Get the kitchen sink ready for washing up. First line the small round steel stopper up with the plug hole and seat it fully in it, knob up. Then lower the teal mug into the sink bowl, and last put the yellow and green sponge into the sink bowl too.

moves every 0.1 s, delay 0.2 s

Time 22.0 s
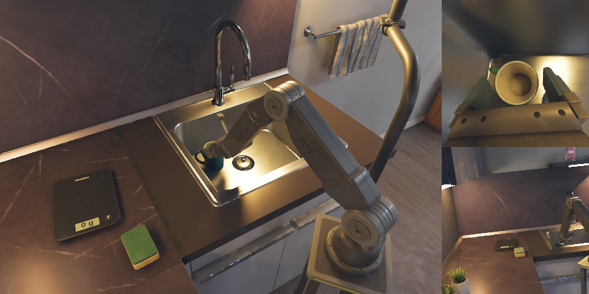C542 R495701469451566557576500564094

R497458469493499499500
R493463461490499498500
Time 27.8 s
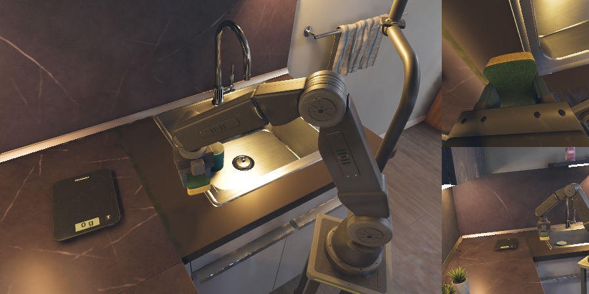C542 R482667396499600500594501534052

R531516543501507500500
R530519542501507500500
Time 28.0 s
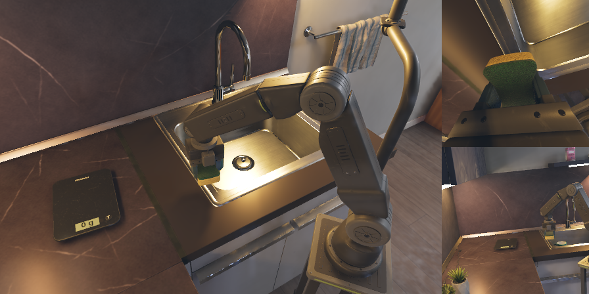C542 R491669407500600499596500528052

R527524541500507500500
R525529540500507499500
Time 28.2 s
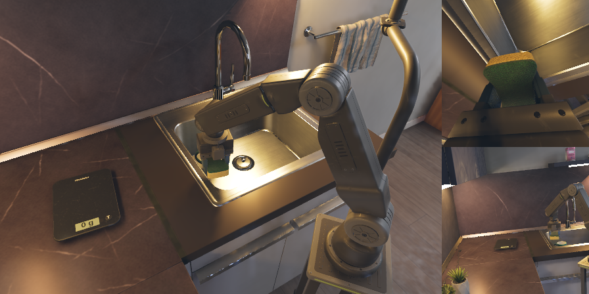C542 R498673416500600500597500523052

R522534537501507499500
R518538534501507500500
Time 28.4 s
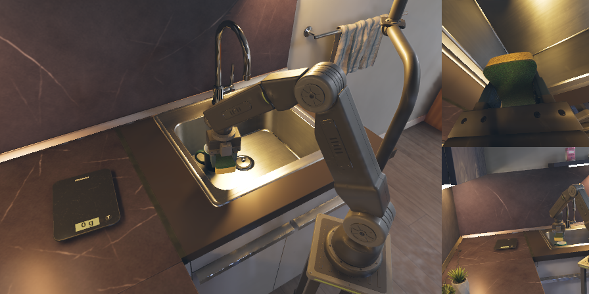C542 R502676423499600499598501519052

R514543531500507500500
R510546527500506500500
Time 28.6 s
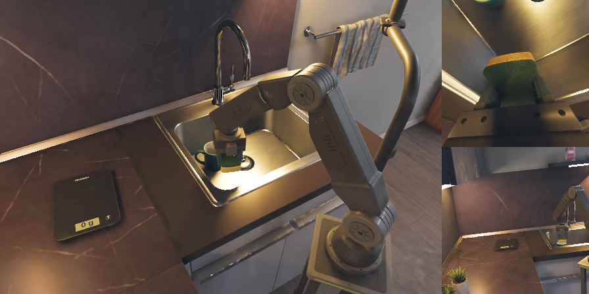C542 R508686433500600500599500512052

R507547522501505500500
R504545518501504500500
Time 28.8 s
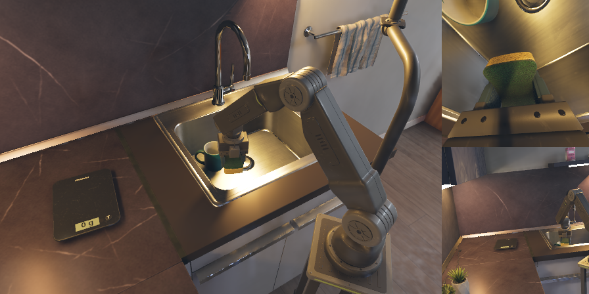C542 R511695439500600499600500507052

R501539513
R500531509500501500500
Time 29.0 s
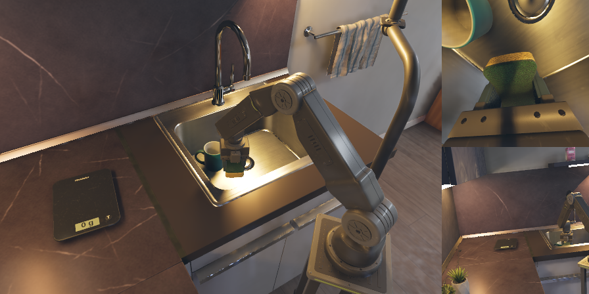C542 R513705444500600500600500504052

R500522505
R500514502
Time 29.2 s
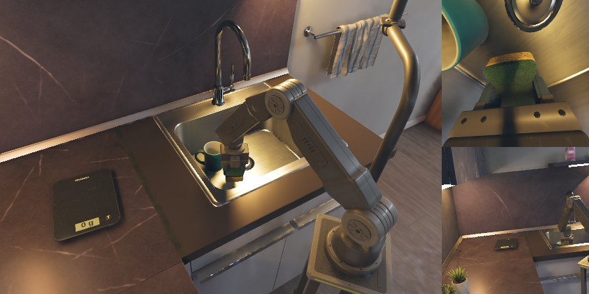C542 R513713446500600500600500503052

R500507500
R500503499
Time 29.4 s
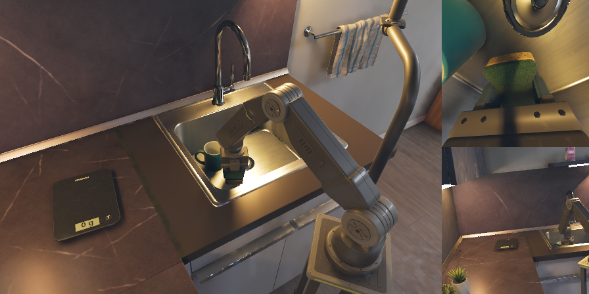C542 R513717447500600500600500503052

hold
hold
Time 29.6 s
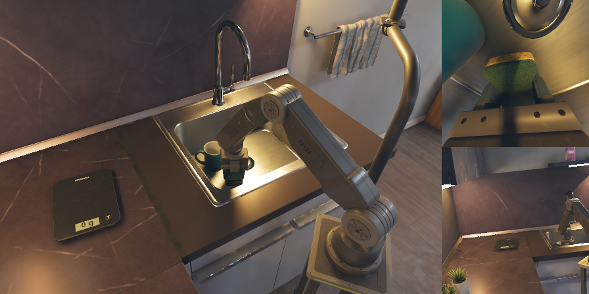C542 R513718447500600500600500503052

hold
R500505500
R500511500
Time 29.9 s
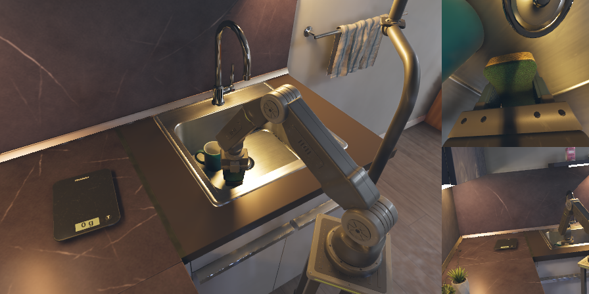C542 R513719447500600500600500503052

R500514500
R499513501
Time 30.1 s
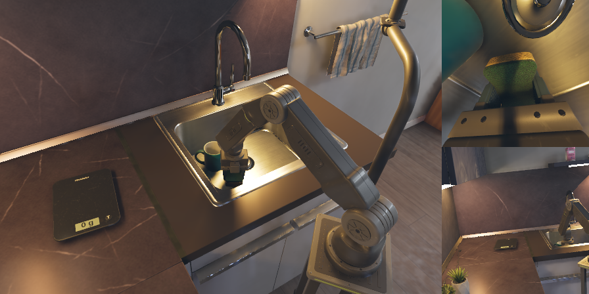C542 R513720447500600500600500503052

R500512500
R500509500
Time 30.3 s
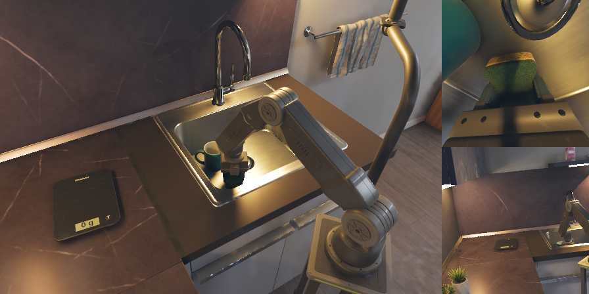C542 R513723447500600500600500503052

R500506500
hold
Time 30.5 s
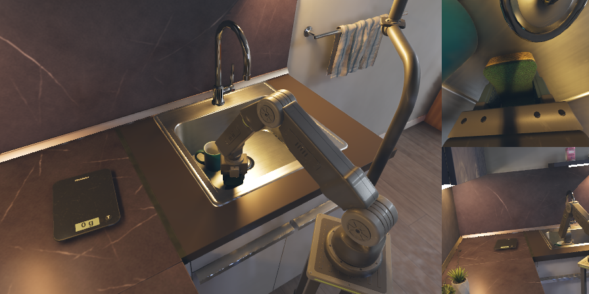C542 R513726447500600500600500503052

hold
R500500500500500500529
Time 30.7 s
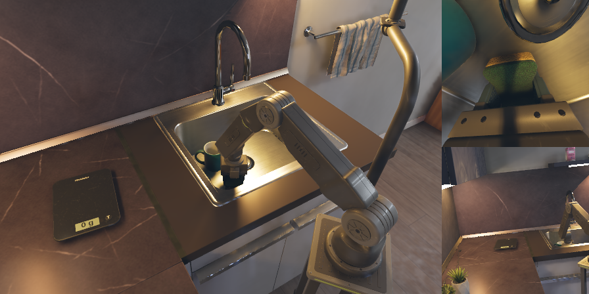C542 R513726447500600500600500503052

hold
hold
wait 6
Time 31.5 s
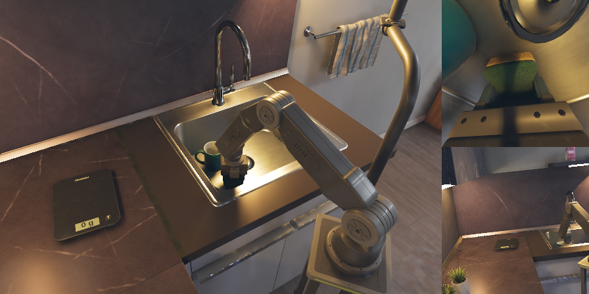C542 R513726447500600500600500503057

hold
hold
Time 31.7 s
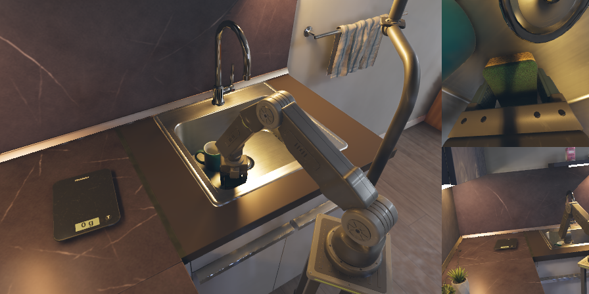C542 R513726447500600500600500503076

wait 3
R500494500
R500487500
